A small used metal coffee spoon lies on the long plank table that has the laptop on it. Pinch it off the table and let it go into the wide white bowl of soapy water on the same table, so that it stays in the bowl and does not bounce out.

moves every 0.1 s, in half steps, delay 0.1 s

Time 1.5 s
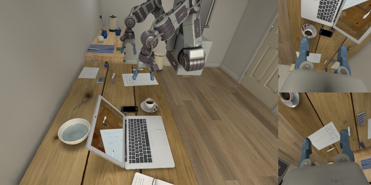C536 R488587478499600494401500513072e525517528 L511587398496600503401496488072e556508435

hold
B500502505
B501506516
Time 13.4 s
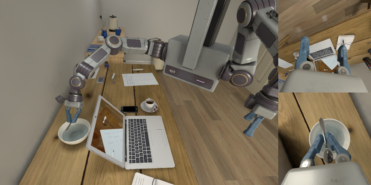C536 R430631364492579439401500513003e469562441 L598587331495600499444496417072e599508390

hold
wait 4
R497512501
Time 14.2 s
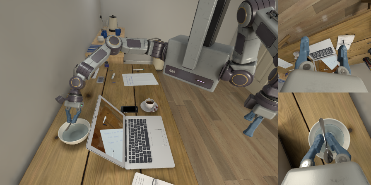C536 R429633364492579439401500513003e469563441 L598587331495600499444496417072e599508389

R498562499498500499500
R498568499
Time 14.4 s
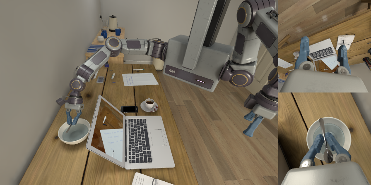C536 R429637364492579439401500513003e469566440 L598587331495600499444496417072e599508390

R500566500
R499556502
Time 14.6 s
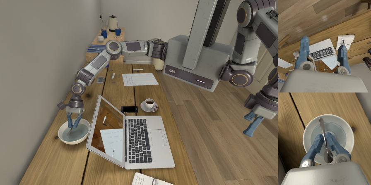C536 R429643364492579439401500513003e470570438 L598587331495600499444496417072e599508390

R500546500
R500534500
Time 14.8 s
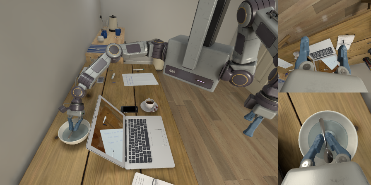C536 R429647364492579439401500513003e470573437 L598587331495600499444496417072e599508390

R500524500
hold
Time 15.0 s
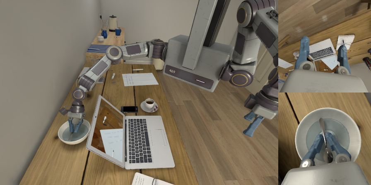C536 R429649364492579439401500513003e470575437 L598587331495600499444496417072e599508390

hold
R500502500
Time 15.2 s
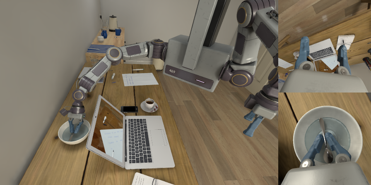C536 R429650364492579439401500513003e471576437 L598587331495600499444496417072e599508389

hold
hold
